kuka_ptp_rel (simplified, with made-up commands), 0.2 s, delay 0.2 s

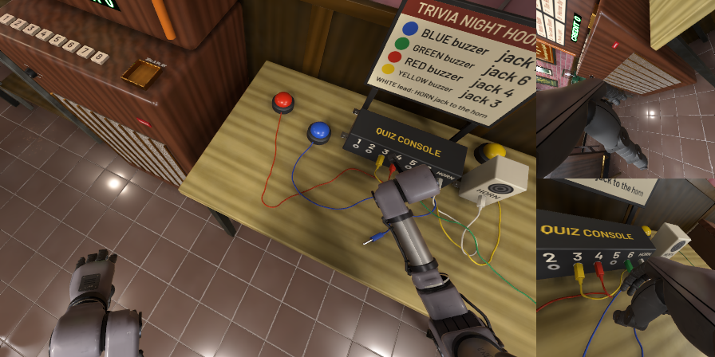R joints -6 24 109 -7 -93 91, 401 -467 99, 15 12 -98, 11 -99 -11, 37, tips 15 21 124, 23 73 125, 5 73 125, -11 40 65, -27 38 59. L joints -28 15 133 -11 -67 1, 329 378 131, 4 40 -92, -100 6 -2, 96, tips 15 12 123, 26 -105 124, 5 -106 125, -16 -106 122, -40 -102 103. Torso joints 617. Base. Camera 217 -14 819, 39 -9 -92, -24 -97 0

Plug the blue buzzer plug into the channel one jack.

R: PTP_REL {A1 -10.12, A2 6.69, A3 4.11, A4 3.88, A5 13.27, A6 -6.33}
R: GRIP(37.1)
L: PTP_REL {A1 0.01, A2 0.08, A3 0.00, A4 0.03, A5 -0.01, A6 0.06}
